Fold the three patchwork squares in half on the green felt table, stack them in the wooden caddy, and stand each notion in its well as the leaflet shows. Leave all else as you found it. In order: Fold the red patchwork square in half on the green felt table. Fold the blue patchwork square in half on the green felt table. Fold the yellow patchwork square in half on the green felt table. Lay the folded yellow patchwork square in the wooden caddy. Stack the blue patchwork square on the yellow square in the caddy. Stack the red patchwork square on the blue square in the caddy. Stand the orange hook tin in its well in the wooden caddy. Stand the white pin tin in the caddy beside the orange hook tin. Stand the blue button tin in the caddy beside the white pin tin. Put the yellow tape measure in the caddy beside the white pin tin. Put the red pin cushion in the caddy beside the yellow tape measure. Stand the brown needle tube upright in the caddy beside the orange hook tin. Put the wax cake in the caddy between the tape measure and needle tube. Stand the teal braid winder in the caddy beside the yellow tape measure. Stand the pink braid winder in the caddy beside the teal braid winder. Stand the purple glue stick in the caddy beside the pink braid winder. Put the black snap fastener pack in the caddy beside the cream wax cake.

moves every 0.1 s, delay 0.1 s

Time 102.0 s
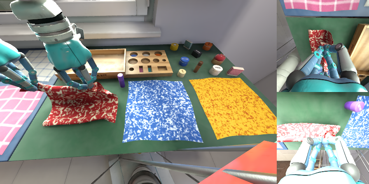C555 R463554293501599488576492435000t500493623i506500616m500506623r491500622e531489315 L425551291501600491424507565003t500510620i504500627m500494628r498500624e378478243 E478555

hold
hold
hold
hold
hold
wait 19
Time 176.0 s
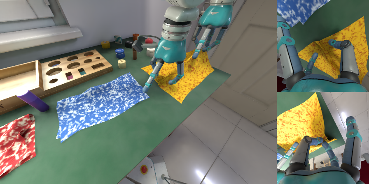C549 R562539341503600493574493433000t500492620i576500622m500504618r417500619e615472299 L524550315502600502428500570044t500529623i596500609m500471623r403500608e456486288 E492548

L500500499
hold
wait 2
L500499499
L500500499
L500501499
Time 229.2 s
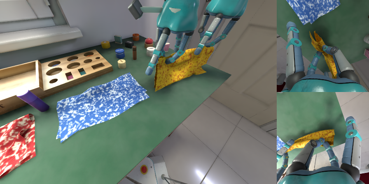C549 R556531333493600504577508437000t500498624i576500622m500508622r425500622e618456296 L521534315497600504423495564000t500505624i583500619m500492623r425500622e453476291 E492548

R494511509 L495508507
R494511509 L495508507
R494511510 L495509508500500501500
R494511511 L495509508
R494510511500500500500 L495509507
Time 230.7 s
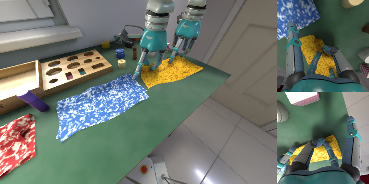C549 R544549351494600503577506437000t500498624i576500622m500508622r425500622e600469307 L512549328496600504423495564000t500505624i583500619m500492623r425500622e452482290 E492548

R494503507 L495502506
R494502506 L495501505
R495501505 L496500504
R497500503
L500499500
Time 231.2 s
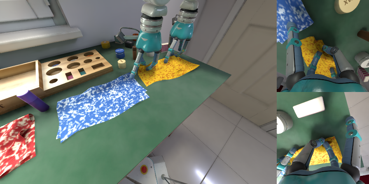C549 R541551355494600503577506437000t500498624i576500622m500508622r425500622e595472309 L509550332496600504423495564000t500505624i583500619m500492623r425500622e452483290 E492548

hold
hold
hold
R500500499
R500502499
R500503499
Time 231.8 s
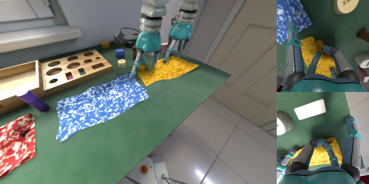C549 R541552356494600503577506437000t500498624i576500622m500508622r425500622e594472309 L509551332496600504423495564000t500505624i583500619m500492623r425500622e452483290 E492548

R500502499
R500501499
R500500499
R500500499
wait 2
R500500499499500500500t500534467i501500499m500459455
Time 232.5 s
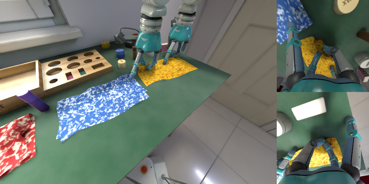C549 R541553356494600503577506437000t500498624i576500622m500508622r425500622e594473309 L509551332496600504423495564000t500505624i583500619m500492623r425500622e452483290 E492548

Rt500521481i506500497m500470473r494500497
R501500498t500498494i515500491m500498494r485500491
R502500497t500477500i516500490m500520501r484500491
Rt500472500i514500490m500524502r487500492
R501498498t500474501i509500493m500524503r493500495
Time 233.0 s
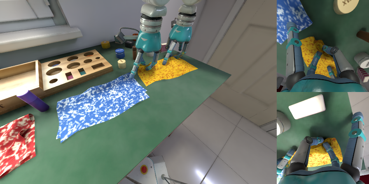C549 R541554355494600502577506436013t500487622i589500614m500514620r411500614e594473309 L509551332496600504423495564000t500505624i583500619m500492623r425500622e452483290 E492548

R502498497t500488500m500517502r494500495
Rt500498500m500513502
R502500498m500510502
R502500497i501500499m500509502r499500499
R502500497
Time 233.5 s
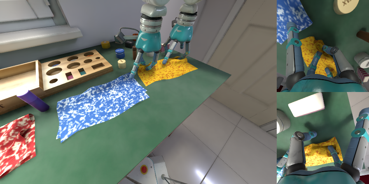C549 R542553354494600502577506437046t500470623i596500609m500530622r404500608e595473309 L509551332496600504423495564000t500505624i583500619m500492623r425500622e452483290 E492548

R502500497
R502500497m500507502
R503500497
Rm500506503
Rm500505503
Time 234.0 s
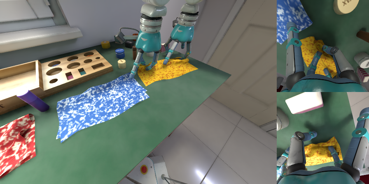C549 R543553353494600502577506436048t500470623i596500608m500532622r404500608e596472308 L509551332496600504423495564000t500505624i583500619m500492623r425500622e452483290 E492548

hold
Rm500505502
hold
Rt500504500m500497501 Lt500466468i503500498m500541453r499500500
Rm500495500 Lt500478480i506500496m500531471r493500497
Rt500504501m500494500 Lt500501495m500505493r486500492
R500502499t500504499i499500501m500491497r501500501 Lt500518500i510500492m500485500
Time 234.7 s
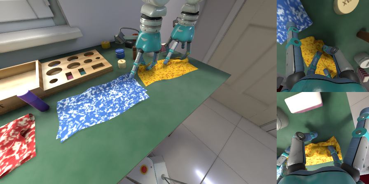C549 R543553353495600502577505436043t500473623i596500608m500529624r404500608e596472308 L509551332496600504423495564000t500505624i584500618m500492623r423500621e452483290 E492548

Rt500516493i496500504m500474488r504500503 Lt500521501i507500494m500481501r489500493
R500501500501500500500t500507498i499500501m500490497r501500501 Lt500520502m500479503r490500493
R500499500t500514494i497500503m500482492r504500503 Lt500508500m500490501r492500494
Rt500491504i502500498m500513506r498500498 Lt500501500
R500497499 Lt500498500
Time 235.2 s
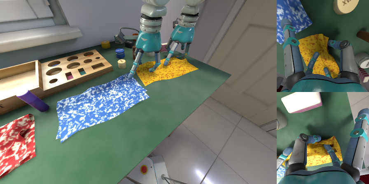C549 R543554353495600503577506436013t500485619i594500610m500512618r406500610e596472308 L509551332496600504423495564039t500527623i590500614m500475623r406500611e452483290 E492548

R500495499500500500500 Lm500501500
R500493499i503500498
R500491499
R500489499499500499500i502500498 L500498499
R500487499 L500495499
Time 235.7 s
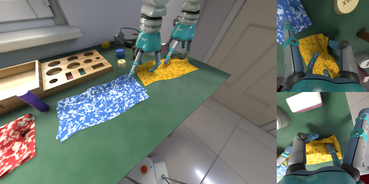C549 R543551353495600503577506436035t500476623i596500609m500524623r404500608e597471308 L509551332496600504423495564036t500525623i590500614m500475623r404500609e452483290 E492548

R500487499 L500492499
R501487499 L500490499499499499500
R501487498499500499500 L501488498
R501487497 L501486498499500499500
R502488496 L501486497
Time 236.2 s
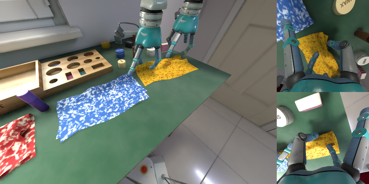C549 R543545353496600501577504436036t500475623i596500608m500525623r404500608e597468308 L509547332497600503422496563036t500525623i590500614m500475623r404500609e451481290 E492548

R505489495499500500500 L502486496
R507489494 L503487495499500499500
R508490492 L503488493
R508492491499500499500 L503489491
R508493492 L504490490499500499500
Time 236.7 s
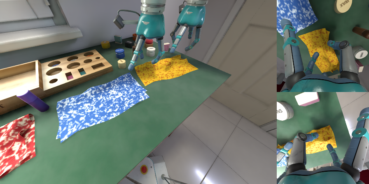C549 R546540350497600500577502436036t500475623i596500608m500525623r404500608e601464307 L511540330499600502423498563036t500525623i590500614m500475623r404500609e449478291 E492548

R508494493 L504492490
R507495494 L503493491
R505496495500500499500 L503495493499500500500e499502499
Le501503499
hold
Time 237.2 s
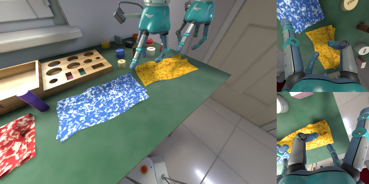C549 R550537347498600499577501437036t500475623i596500608m500525623r404500608e605462305 L512537325500600500422500563036t500525623i590500614m500475623r404500609e448477292 E492548

hold
L500498499
hold
R500499498 L500499499i507500494
R501501496500503500500 L500501498500503500500t500492497i505500495m500511496r501500501
R502503493500505500500 L499504497500505500500t500499500i506500495m500501500r500500499
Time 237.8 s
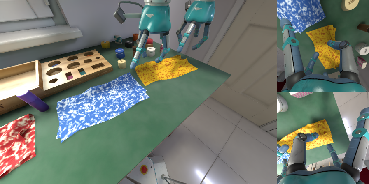C549 R550538347499600499577501436036t500475623i596500608m500525623r404500608e605462305 L512537325500600500423500564036t500525623i591500613m500476623r404500609e448478292 E492548

R502505490500506500500 L498506496500506500500t500489496i503500498m500515494r501500501
R501506489500506500500 L498508496500506500500t500502501i504500497m500498501r499500499
R501507489500506500500 L499509496501507500500t500503501m500496502
R502508490500507500500 L499510496501507500500
R502510491500507500500 L499510497500507499500i501500499m500495502
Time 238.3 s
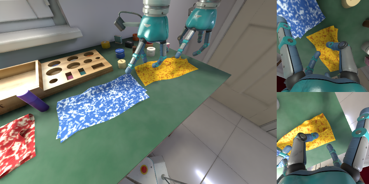C549 R550541341499600499569500428036t500475623i596500608m500525623r404500608e607463304 L512542323500600500431499573028t500522622i595500609m500480622r405500610e447480292 E492548

R501511492499506501500 L499511497500506499500
R500512494499505500500 L499511498500505500500
R500511496500505500500 L500510498500505500500
R501511498 L500509499
R501511498 L500509499
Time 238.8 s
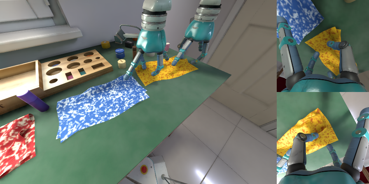C549 R551548338498600498561500421036t500475623i596500608m500525623r404500608e608467303 L511548322501600500439500579033t500523623i595500610m500477623r405500610e446483291 E492548

R500509498 L500507499
R500506499 L500505499
R500503499
hold
hold
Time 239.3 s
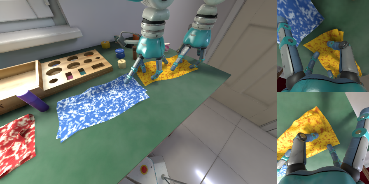C549 R551553338498600498561500421036t500475623i596500608m500525623r404500608e608469303 L511551322501600500439500579033t500523623i595500610m500477623r405500610e447485290 E492548

hold
L500499499
R500500500 L500500499
R500501500 L500501499
R500502499 L500501499
R500502499 L500501499
L500502499
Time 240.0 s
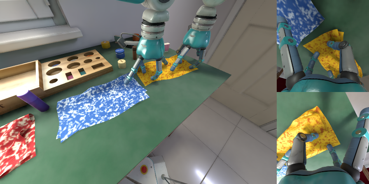C549 R551553338498600498561500421036t500476623i596500608m500525623r404500608e608470304 L511552322501600500439500579033t500523623i595500610m500477623r405500610e447486290 E492548

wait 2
Rt500504500m500496500 Lt500496501m500503501
hold
Rt500504500 Lt500496500m500504500
Rt500504500m500496500 Lt500494500m500505500
R501501498t500504500m500496500 L500501500t500494500m500505500
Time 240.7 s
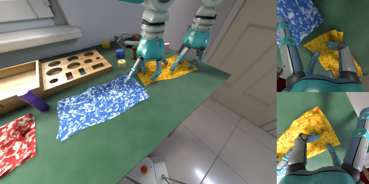C549 R551553339498600499561500421030t500479623i596500608m500522623r404500608e607470304 L511552322501600501439500579027t500521623i595500610m500480623r405500610e447486290 E492548

Rt500504500m500496500 L500501499t500496500m500505500
Rt500504500m500496500 Lt500501500m500505500
R501502499t500505500m500496500 Lm500505500
Rm500496500 L500501499m500505500
Rt500505500m500496500 Lm500505500
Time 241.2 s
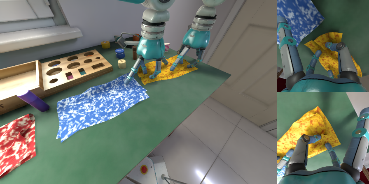C549 R551553339497600499561501421020t500484623i596500608m500517623r404500608e608470304 L511552322501600500439500579018t500518623i595500610m500486623r405500610e447486290 E492548

Rt500499500m500496500 Lt500501500m500505500
R502501498m500496500 Lm500505500
Rm500496500 Lm500505500
R501502499m500496500 Lm500505500
R501502499m500495500 L499502500m500505500
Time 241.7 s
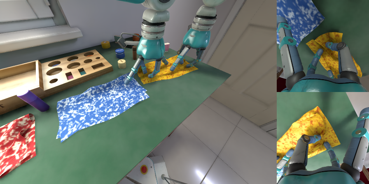C549 R551553338498600499561500421015t500484623i596500608m500512623r404500608e608470304 L511552322501600500439500579012t500519623i595500610m500493623r405500610e447486290 E492548

Lm500506502
Rm500495500 L499501500m500506502
Rm500495500 Lt500494498i501500499m500509497r499500499
Rm500495500 Lt500481490i499500501m500522479r501500501
Rm500495501 L498502501t500471480i497500503m500534458r503500503
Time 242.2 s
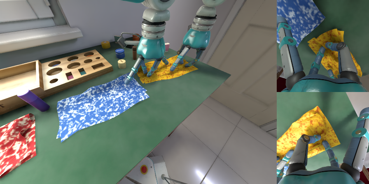C549 R551553339498600499561500421009t500483623i596500608m500506623r404500608e608470304 L511552322501600500439500579000t500516622i595500610m500503623r405500610e447485290 E492548

R501501499m500494502 Lt500469475i494500504m500536449r505500504
Rt500508497i499500501m500487495 Li493500505m500537452r507500505
Rt500523487i495500504m500472474r501500502 L500501501t500472477i495500504
Rt500532476m500464452r503500503 Li494500504r506500504
Rt500532473i495500504m500463448r505500504 L500501500r506500504
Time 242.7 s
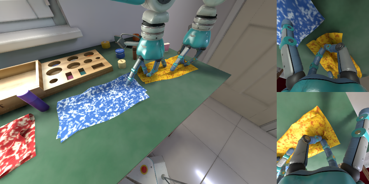C549 R551553338498600498561500421000t500487622i594500610m500500623r404500609e608470304 L511553322501600500439500579000t500512620i588500615m500501621r413500615e447486290 E492548

Rt500531474i495500504m500462450r505500504 Lr506500503
Ri495500504r505500504 Li495500503r506500503
Ri494500504r505500504 Li495500503r505500503
R500501499i494500504r506500504 Lr506500503
Ri494500504r506500504
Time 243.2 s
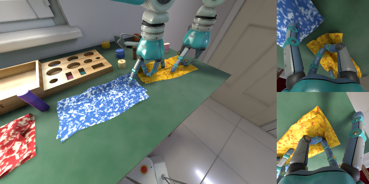C549 R551553338498600498561500421000t500488621i587500616m500500622r411500614e608470304 L511553322501600500439500579000t500512620i580500620m500501621r420500620e447486290 E492548

R501502499i494500503r506500504 Lr502500501
Ri494500503r506500503 Lr501500500
R501501499r506500503
Ri495500502r506500503
Rr505500503
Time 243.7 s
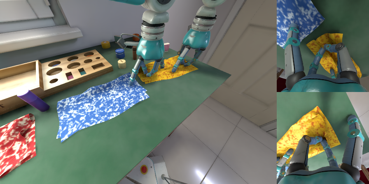C549 R551553338498600499561500421000t500488621i579500620m500500622r420500620e608470304 L511553322501600500439500579000t500512620i579500621m500501621r424500622e447486290 E492548

Rr504500502
hold
hold
R501502499
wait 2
R500499499 L500499500
R500496499 L500496500
R500492500 L500492500
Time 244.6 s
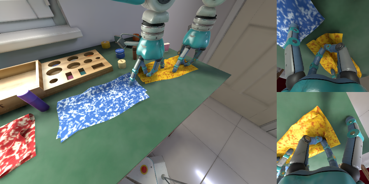C549 R551553338498600498561500421000t500488621i576500621m500500622r425500622e608470304 L511552322501600500439500579000t500512620i579500621m500501621r424500622e447486290 E492548

R499489500 L500489500
R499488500 L500488500
R499487501t500530475 L500487500
R498486502 L499486500
R498486502 L499486501
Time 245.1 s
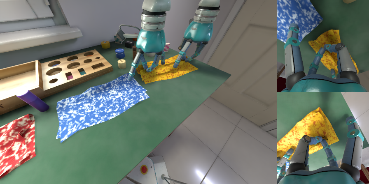C549 R550548339498600498561500421000t500488621i576500621m500500622r425500622e608467303 L511547323501600500439500579000t500512620i579500621m500501621r424500622e446483291 E492548

R498487502 L499487501
R497487502 L499488502
R497488503 L498488502
R497489503 L498489502
R498492502 L499491501
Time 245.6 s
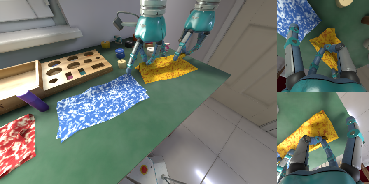C549 R549541341498600498561500421000t500488621i576500621m500500622r425500622e607464304 L510541324501600500439500579000t500512620i579500621m500501621r424500622e445480292 E492548

R498494501 L499493501
R499496500
R500497500
hold
hold
L500498499
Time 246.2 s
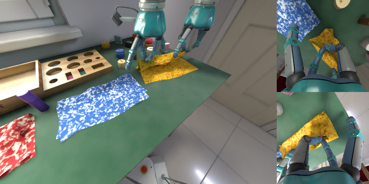C549 R548539342498600498561500421000t500489621i576500621m500500622r425500622e606463304 L510539325501600500439500579000t500512620i579500621m500501621r424500622e445478292 E492548

hold
hold
hold
hold
hold
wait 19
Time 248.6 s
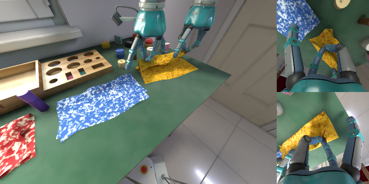C549 R548540342498600498561500421000t500489621i576500621m500500622r425500622e606463304 L510539325501600500439500579000t500512620i579500621m500501621r424500622e445478292 E492548

hold
hold
hold
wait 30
R500495500 L500495500
R499492501500499500500 L500491500500499500500
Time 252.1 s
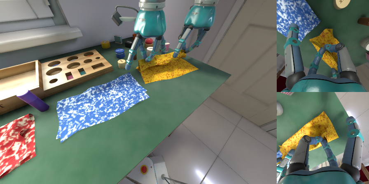C549 R548539342498600498561500421000t500489621i576500621m500500622r425500622e606463304 L510539325501600500439500579000t500512620i579500621m500501621r424500622e445478292 E492548

R499489501 L500488500499498500500
R499487501499498499500 L500487501
R500484502 L499484501499499499500
R499483502500499500500 L500482500499498499500
R500482501500499500500 L500481500
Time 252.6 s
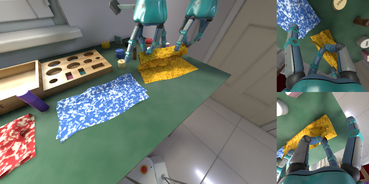C549 R548533343499600497563499422000t500489621i576500621m500500622r425500622e606461305 L509532325502600499437502578000t500512620i579500621m500501621r424500622e444475293 E492548

R501481500499498500500 L501480499499499500500
R501479500499498499500 L501478499499498499500
R500478500500498499500 L501477498499498499500
R501477498500498500500 L503476496499498499500
R503476497499498500500 L505474495499498500500
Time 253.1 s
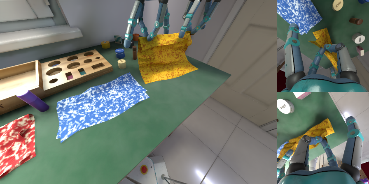C549 R548523344500600497566498425000t500489621i576500621m500500622r425500622e606456304 L510521325503600497435504576000t500512620i579500621m500501621r424500622e444470294 E492548

R504475496 L506475493499498500500
R505476496499498500500 L508476492499498499500
R506476495 L509478491499498499500
R508477494499498499500 L510479490499499499500
R507478493 L510482489499499500500
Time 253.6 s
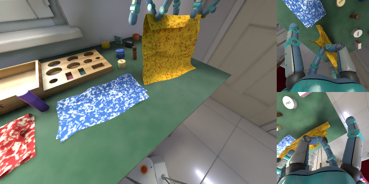C549 R551510342500600495568497427000t500489621i576500621m500500622r425500622e609450302 L514509321504600495432506573000t500512620i579500621m500501621r424500622e446463294 E492548

R507479494500498500500 L510484488498498500500
R508481493500498500500e507489493 L511486487498498499500
R509483492499498499500e507490493 L512487487499498499500
R509485491e507491493 L512488486499498499500
R510486490499498500500 L512489486
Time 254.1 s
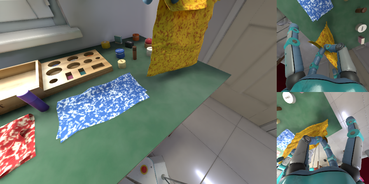C549 R555501338502600494571495429000t500489621i576500621m500500622r425500622e612445299 L520501315505600492430509570000t500512620i579500621m500501621r424500622e450459293 E492548

R511487490 L512491486499499499500
R510488490500499500500 L512493486499498499500
R509490491499499499500 L511494487
R508492492499498499500 L509495488499498500500
R507493493 L508496490
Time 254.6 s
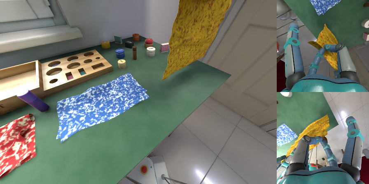C549 R561495334502600493573494431000t500489621i576500621m500500622r425500622e617442294 L526497308507599491428511568000t500512620i579500621m500501621r424500622e454457292 E492548

R506494494500499500500 L506496492500499499500
R503496496 L504497495
hold
hold
hold
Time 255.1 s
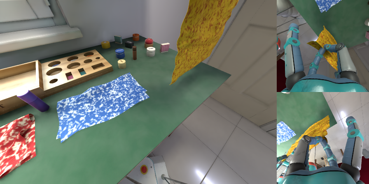C549 R563494332503600493574494433000t500489621i576500621m500500622r425500622e619441292 L529497305508599491427512567000t500512620i579500621m500501621r424500622e456456291 E492548

hold
hold
hold
hold
hold
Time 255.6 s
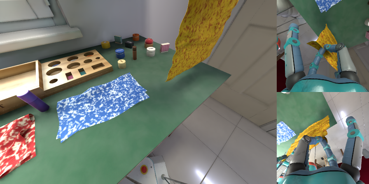C549 R563494332503600493574494433000t500489621i576500621m500500622r425500622e619441292 L529497305508599491427512567000t500512620i579500621m500501621r424500622e456456291 E492548

hold
hold
hold
hold
hold
